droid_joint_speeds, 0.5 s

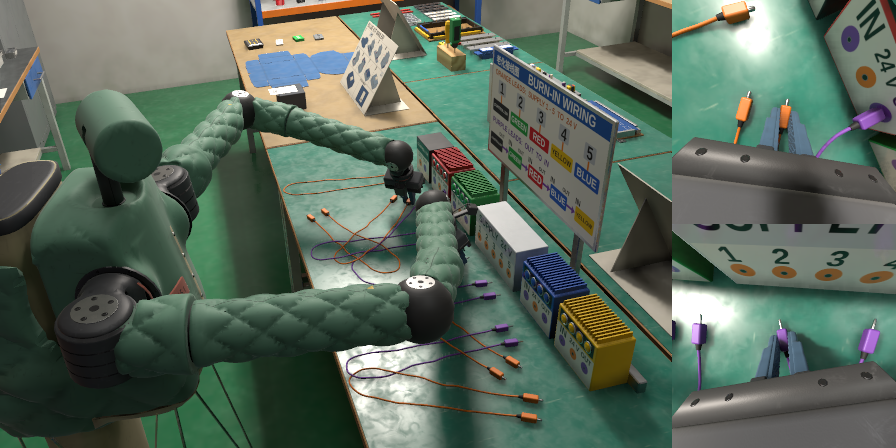R joints 89 -2 -99 82 -112 67 -120, 782 350 17, 37 21 -91, 51 -86 0, 13. L joints 96 82 -107 108 62 -80 95, 682 682 16, 18 38 -91, 90 -43 0, 13. Torso joints 561. Camera 518 -1076 1024, -3 85 -52, 100 -1 -7

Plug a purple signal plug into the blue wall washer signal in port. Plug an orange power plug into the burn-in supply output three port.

[0.06, 0.02, 0.04, 0.04, 0.05, 0.05, 0.00, 1.00, 0.06, 0.01, 0.08, 0.06, 0.03, -0.11, -0.07, 1.00, -0.013]
